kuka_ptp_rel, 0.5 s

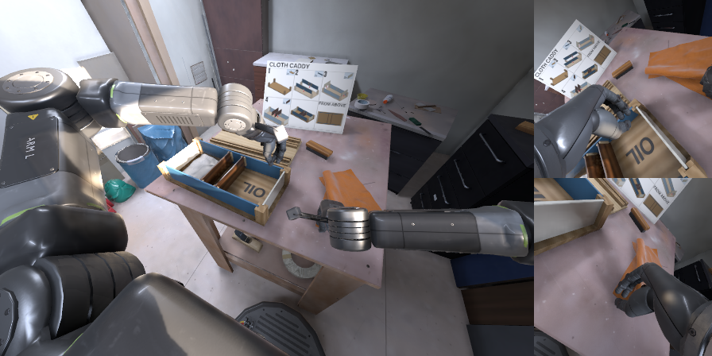R joints 94 19 -110 122 43 -79 104, 387 8 15, 1 0 -100, 99 17 1, 6, tips 15 36 124, 24 57 126, 6 57 125, -10 40 66, -22 39 59. L joints 119 58 -112 122 73 -59 55, 456 200 151, 0 -1 -100, -97 26 0, 6, tips 15 -36 124, 24 -57 125, 6 -57 125, -10 -40 66, -21 -39 59. Torso joints 299. Base. Head 26 45. Camera 82 37 510, 61 31 -73, 43 -90 -2

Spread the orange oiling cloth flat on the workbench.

R: PTP_REL {A1 5.42, A2 3.79, A3 3.50, A4 -4.48, A5 8.16, A6 5.81, A7 -11.23}
R: GRIP(10.6)
R: SET_thumb({thumb_x -0.1, thumb_y -2.1, thumb_z -0.1})
R: SET_index({index_x -0.3, index_y 3.1, index_z 0.6})
R: SET_middle({middle_x 0.0, middle_y 2.9, middle_z -0.2})
L: PTP_REL {A1 -2.73, A2 -7.57, A3 -1.10, A4 3.21, A5 -7.18, A6 -0.21, A7 12.76}
L: GRIP(10.5)
L: SET_thumb({thumb_x 0.0, thumb_y 2.3, thumb_z 0.3})
L: SET_index({index_x 0.1, index_y -2.1, index_z 0.2})
L: SET_middle({middle_x 0.0, middle_y -2.8, middle_z -0.1})
